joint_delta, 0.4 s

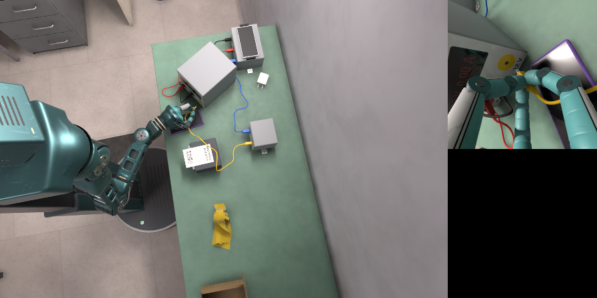R joints -57 -25 118 94 28 85, 357 232 53, 68 37 -63, -55 -31 -77, 2, tips 0 -2 146, 11 6 150, -11 6 150. Torso joints 657. Base. Camera 419 -197 1253, 4 19 -98, 98 -19 0

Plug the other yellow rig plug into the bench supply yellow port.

R532528486549461453517t500505497i464487471m536487471 B500500500
